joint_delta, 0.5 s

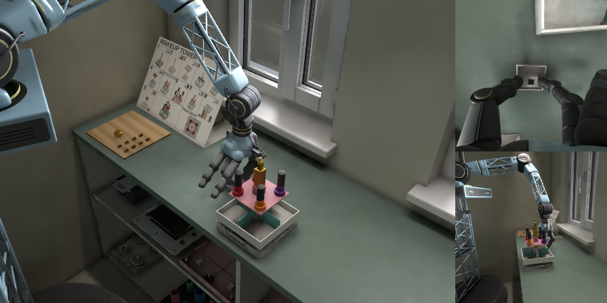R joints -30 77 -37 98 75 37 114, 684 17 39, -4 -1 -100, -97 -24 4, 30, tips 0 -29 176, 30 122 159, 0 25 178, -30 125 157. Torso joints 710. Base. Camera 165 -1034 1009, 33 73 -59, 91 -41 0

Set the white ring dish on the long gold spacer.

R500504501498506499496479t500508500i500503497m500498500r500500500 B500500500
